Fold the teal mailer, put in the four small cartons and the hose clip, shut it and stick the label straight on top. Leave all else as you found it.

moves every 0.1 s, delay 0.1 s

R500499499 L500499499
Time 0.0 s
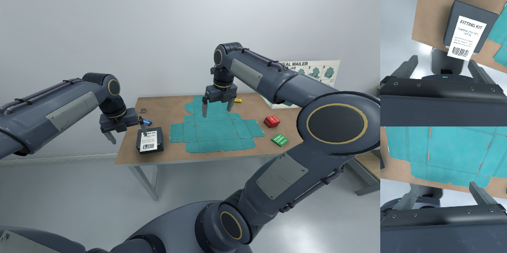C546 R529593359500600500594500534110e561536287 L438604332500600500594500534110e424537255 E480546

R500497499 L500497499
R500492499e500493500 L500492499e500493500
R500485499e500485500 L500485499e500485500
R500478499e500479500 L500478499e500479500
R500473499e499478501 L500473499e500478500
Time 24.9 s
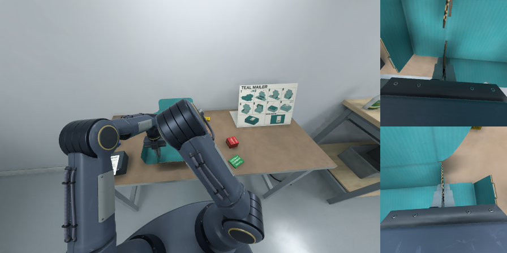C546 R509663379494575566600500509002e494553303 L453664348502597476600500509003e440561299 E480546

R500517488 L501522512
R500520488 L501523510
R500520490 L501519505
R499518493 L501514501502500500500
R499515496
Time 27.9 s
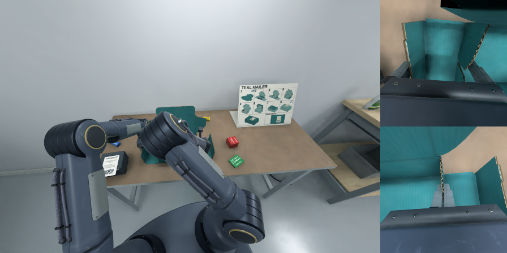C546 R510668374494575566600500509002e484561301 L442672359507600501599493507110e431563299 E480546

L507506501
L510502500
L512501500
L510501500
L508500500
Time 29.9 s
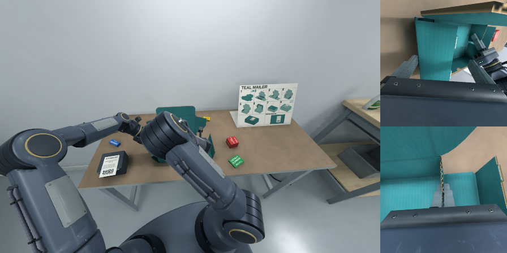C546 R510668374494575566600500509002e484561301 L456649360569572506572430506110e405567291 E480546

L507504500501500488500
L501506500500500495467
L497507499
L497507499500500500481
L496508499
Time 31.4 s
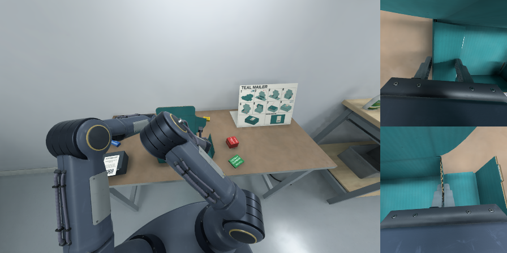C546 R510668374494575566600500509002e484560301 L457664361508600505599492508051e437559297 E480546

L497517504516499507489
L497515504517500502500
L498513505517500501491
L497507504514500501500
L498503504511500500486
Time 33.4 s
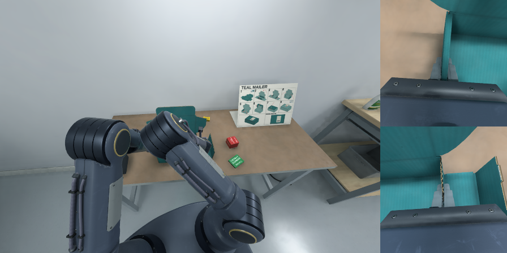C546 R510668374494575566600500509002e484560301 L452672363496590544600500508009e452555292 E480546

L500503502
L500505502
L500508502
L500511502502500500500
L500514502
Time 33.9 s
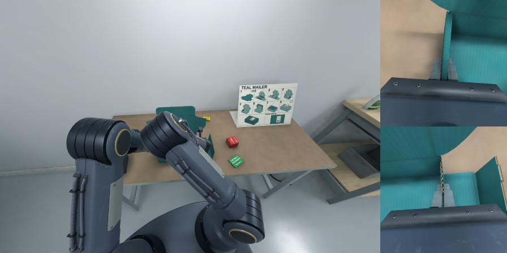C546 R510668374494575566600500509002e484561302 L452672364496589545600500508009e452555293 E480546

L500516502
L500516502
R500501501500500500500 L500501501500500500500
hold
hold
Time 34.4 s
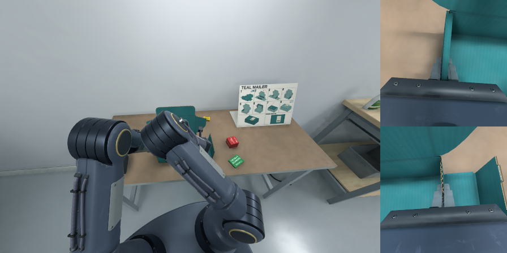C546 R510668373494575566600500509002e484560301 L452672363496590544600500508009e453555293 E480546

hold
hold
hold
Re503499505
Re513493510
Re521489513
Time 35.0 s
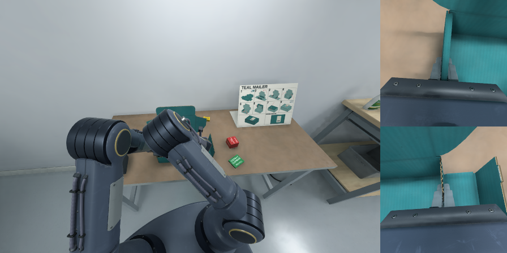C546 R510668374494575565600500509002e487558302 L452672363496590544600500508009e452555293 E480546

Re523489513
Re524490514
Re524491514
Re523493513
hold
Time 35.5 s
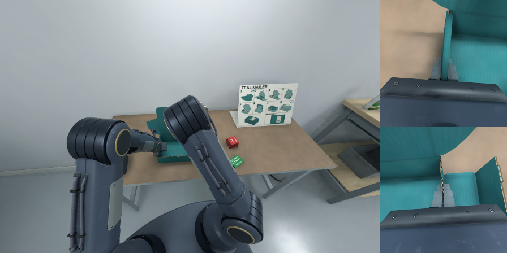C546 R510668373494575565600500509002e497553307 L452672363496590544600500508009e452555293 E480546

hold
hold
L500502501
L500505501
L500508501
L500511501
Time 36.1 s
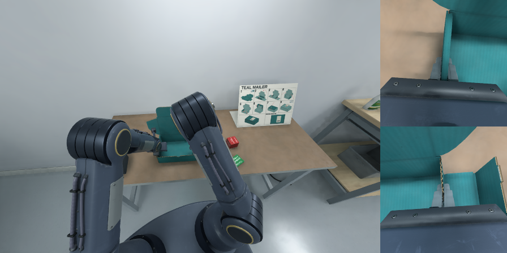C546 R510668374494575565600500509002e501552309 L452672363496590544600500508009e452555293 E480546

L500513501
L500516501
L500516501
L500516501
L500516501
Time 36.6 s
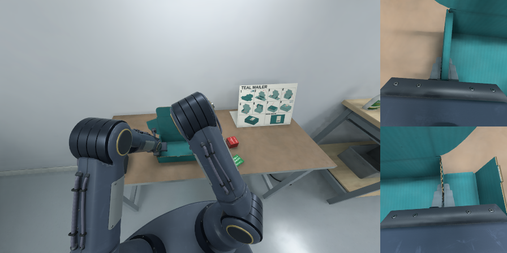C546 R510668374494575565600500509002e501552309 L452673364496590543600500508010e452556294 E480546

hold
L500517501
hold
hold
hold
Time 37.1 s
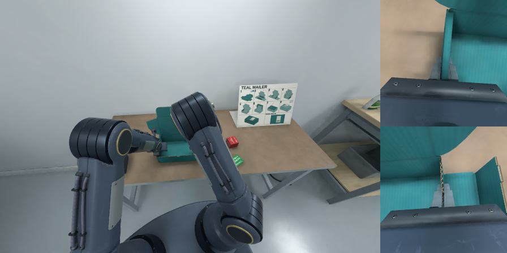C546 R510668374494575565600500509002e501552309 L452673364496590544600500508010e452556294 E480546

R500500501500500500500
hold
hold
hold
hold
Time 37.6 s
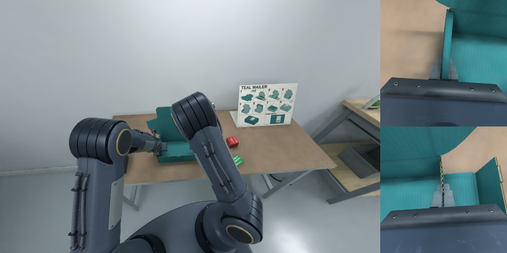C546 R510668374494576565600500509002e501552309 L452673364496590543600500508010e452556294 E480546

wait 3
R500500500500500500511 L500513501
L500510501
L500507501
R500498500499500500500 L500504501
R500485499492500500500
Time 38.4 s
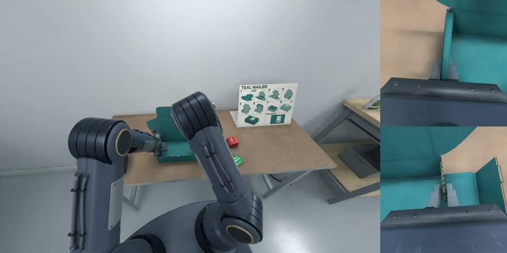C546 R510668374494576565600500509013e501551309 L452673363496590543600500508010e452556293 E480546

R500469497484500501500
R501459495479500501500
R504460494476500500540
R514472491475500500540
R525483488473500500540
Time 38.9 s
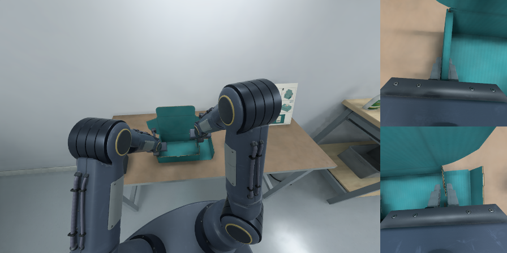C546 R512652371494594534600504508017e533538302 L452673363496590543600500508009e452556293 E480546

R531490485472499500540
R528493486474499501540
R517500490483500501540
R506510495492500500540
R499521498498500500540
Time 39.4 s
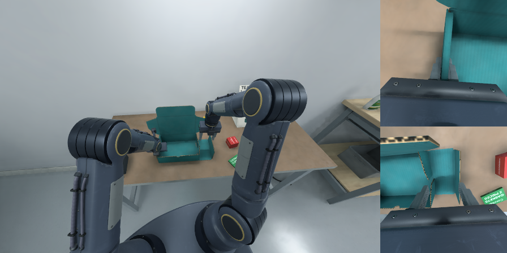C546 R523650366493600500599507507071e542541307 L452673363496590543600500508010e452556293 E480546

R498529500500500500531
R496535499
R493540499
R493537499
R495530499
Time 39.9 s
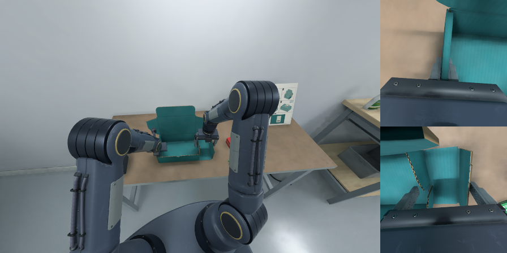C546 R521667366493600499600507507109e537546317 L452673363496590543600500508010e452556293 E480546

R496521499
R495512499
R493505499
R490503498
R488503498
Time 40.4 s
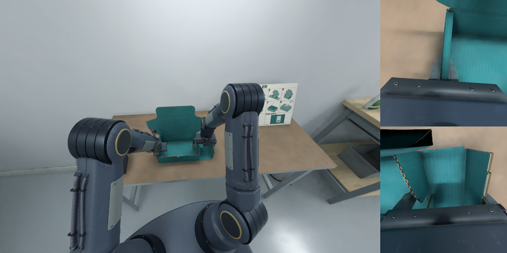C546 R519674366494600500600506507110e532551323 L451673363496590543600501508009e451556293 E480546

R487502498
R490501499
R492499499
R492497498
R492493498
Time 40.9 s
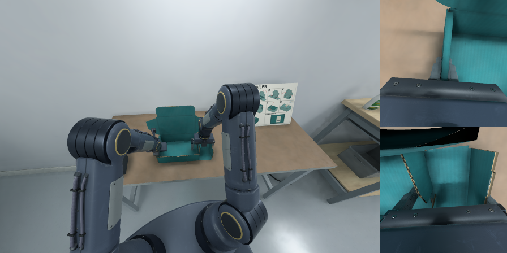C546 R517674366495600500600505507110e531551322 L451673363496590543600501508010e451556293 E480546

R491488498
R490484498
R487481498500500504500 L500504501
R485478497500500507500
R483472497499500517500
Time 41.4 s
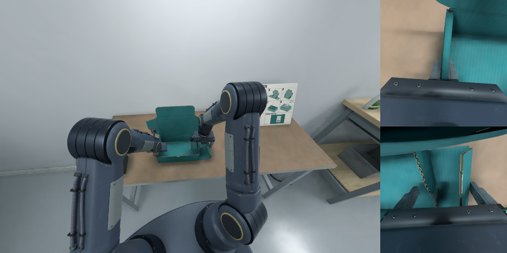C546 R515666366492600500599508507110e533547318 L451673363496590543600501508009e451556293 E480546

R483468497498500527500
R484467497497500534500
R486470497498500535500
R485476498498500534500e535508501
R484484498498500530490
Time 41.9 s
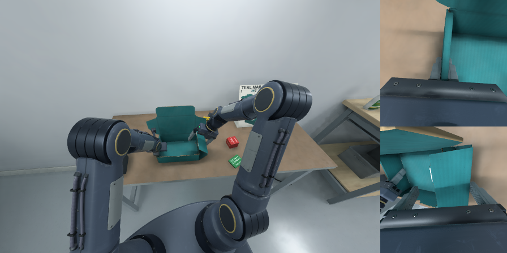C546 R510652365445583497583555506110e556547314 L451673363496590543600501508009e451556293 E480546

R483493498498499525500
R486500498499500520476
R493503499500500512500
R499506499500500505462
R502506499
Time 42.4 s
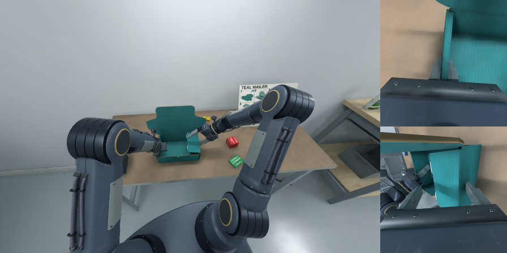C546 R505652365424565495564576505080e562553320 L451673363496590543600500508010e451556293 E480546

R504506499500500501476
R505506499
R503507498500500498500
R500509498500500486500
R496510498501500474500
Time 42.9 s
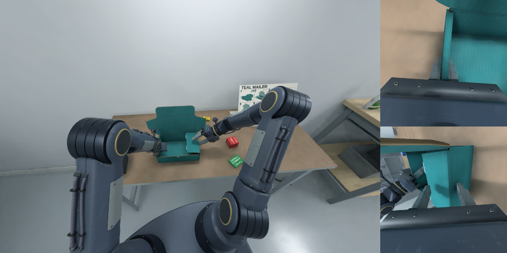C546 R507655365425566495566575505056e563554321 L451673363496590543600501508009e451556293 E480546

R493510499502500467500
R494510499503500465497
R496512500503500465500
R498514500504500467494
R500517502508501471500
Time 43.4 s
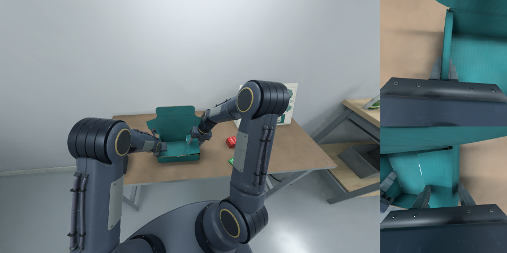C546 R505661365472596497596528507056e543547317 L451673363496590543600501508009e452556293 E480546

R501519503512502477489
R502519504516502486500
R502518504517501495494
R502515505518500500500
R501513505517500502491
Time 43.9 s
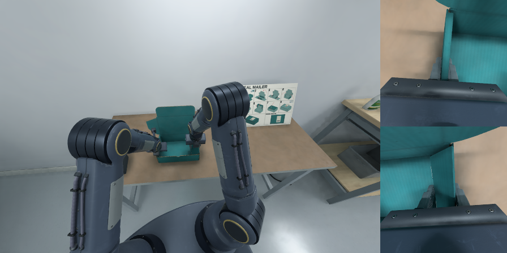C546 R506670366499598520600500507040e520547313 L451673363496590543600500508009e452556293 E480546

R503506505514500501500
R502502504511500501486
R504500504509500501500
R505498505509500502490
R507497504509501501490
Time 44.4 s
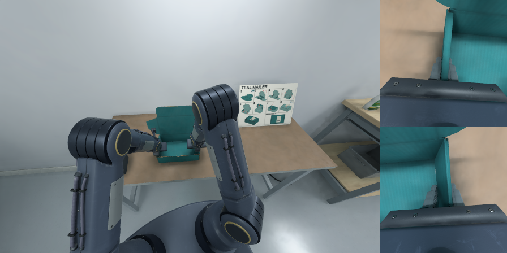C546 R508672368498592538600500507026e514548312 L452673363496590544600500508009e452556293 E480546

R508497504508500501490
R506498504506500501490
R505499503504500501490
R503499502503500501492
R503499502503500500493
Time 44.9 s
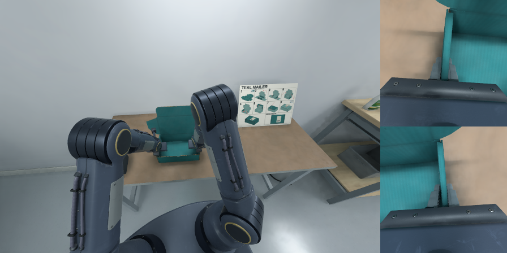C546 R510672368497590543600500507013e513547311 L452673363496590543600500508009e452556293 E480546

R502499502503500500494
R501499502503500500494
R501499501502500500495
R501499501502500500495
hold
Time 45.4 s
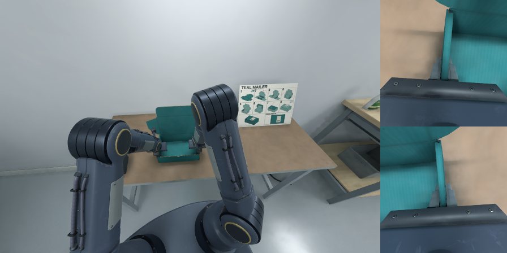C546 R510672368497590544600500507009e513547311 L452673363496590543600500508009e452556293 E480546

hold
hold
hold
hold
hold
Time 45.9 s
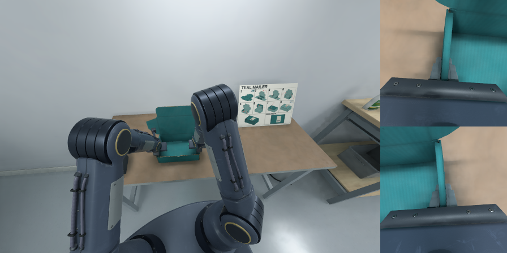C546 R510672368497590544600500507009e513547311 L452673363496590543600500508009e452556293 E480546

hold
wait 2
R500500501502500501506
R500502501
R500505501
R500508501
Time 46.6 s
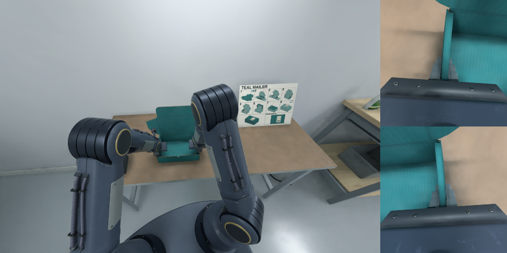C546 R510672369497590544600500507009e513547311 L452673363496590543600500508009e452556293 E480546

R500511501
R500513501
R500513500501500500500
R500514500
hold
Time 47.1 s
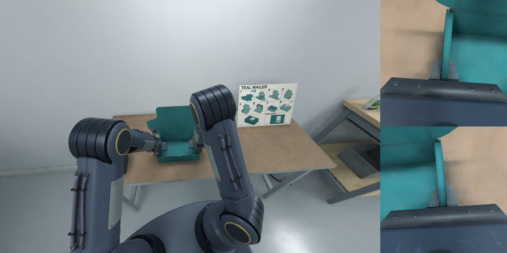C546 R510673369497589545600500507009e512548313 L452673364496590543600500508009e452556294 E480546

R500514501
R500513501502500500506
R500513501
R500514501
hold
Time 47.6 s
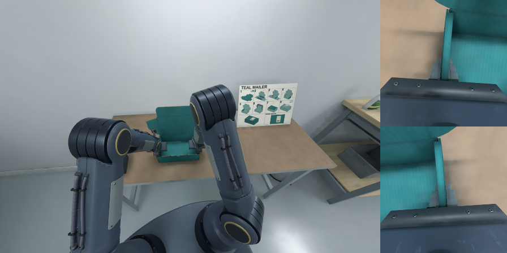C546 R510673369497590544600500507009e512549313 L452673364496590543600500508009e452556294 E480546

hold
hold
hold
hold
R500509501 L501501500
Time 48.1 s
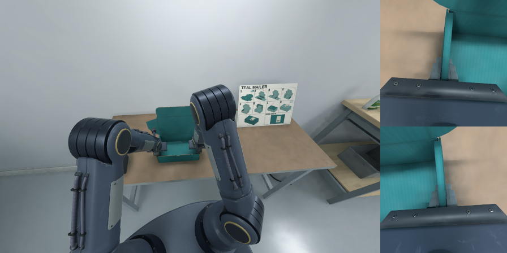C546 R510673369497590543600500507009e512549313 L452673364496590543600500508010e452556294 E480546

R500504501 L501499500
R500500501 L501498500
R500496501503500501515 L500498500502500500515
R500496501
hold
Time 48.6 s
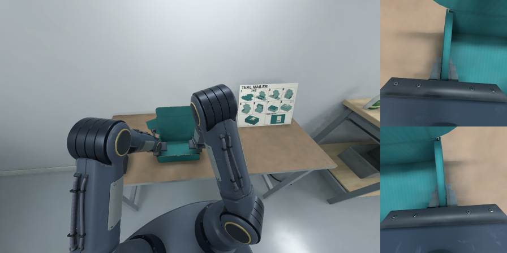C546 R510672369497590544600500507010e513548311 L452672363496590544600500508010e452555292 E480546

L500500499
hold
hold
R500496499 L500497499
R500478499 L500478498
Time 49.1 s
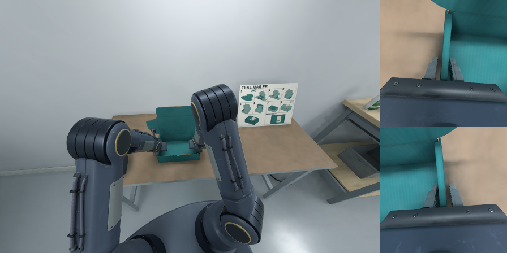C546 R510672368496589545600500507024e513548311 L452672363496590544600500508024e452555292 E480546

R500457499500501500540 L500456499
R501446498499505500540 L498443498
R504446497498510501540 L493444499
R515455493497516502540 L478454502
R527465489495521502540 L463464504500499500530
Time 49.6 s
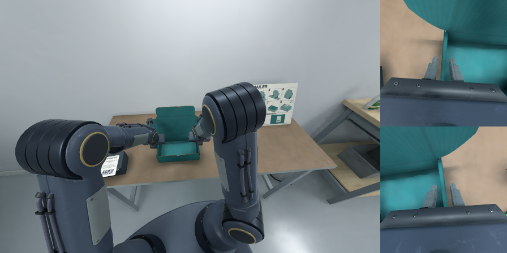C546 R511652368499590544600501500035e519538294 L451652363496589545600500508024e447545280 E480546

R539486483494523502532 L450481505499493499500
R547506480495524502500 L444495505497485498500
R551518478495523502500 L442506505495478497500
R552520478495524502500 L441510505495474496500
R549519478495523503500 L444513505495474496500
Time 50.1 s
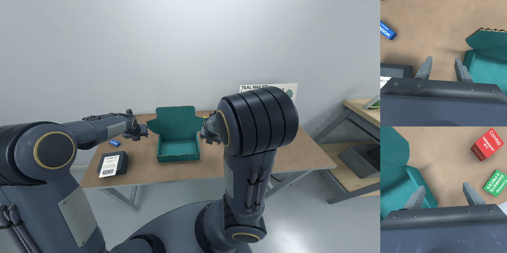C546 R531647360510593534593504462082e523535287 L426643366491591540596498526055e435545278 E480546

R551519477494523503500 L443516505495472496500
R550518478494523502500 L445519508495472496500
R549518478495523502500 L447520510495473497500
R548518477495523502500 L447522510495473497500
R546517478495521502500 L447522510495473496500
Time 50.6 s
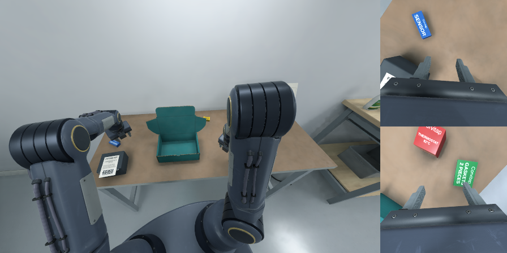C546 R559658348517597518566502425082e532537298 L395653370481596522569497572054e428560295 E480546

R528510486497513501500 L449521511495476496500
R512504494 L451520511496479497500
L469513507498487499500
hold
R500499499500500500500
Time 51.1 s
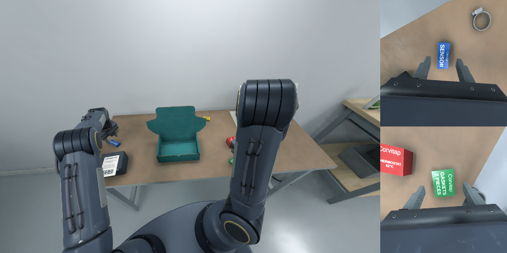C546 R569662343518598512554500416082e535538301 L374662375481598509541500591054e419577304 E480546

L501498499
R500501499
R499509499500499500500
R499518500500498500500
R499523500
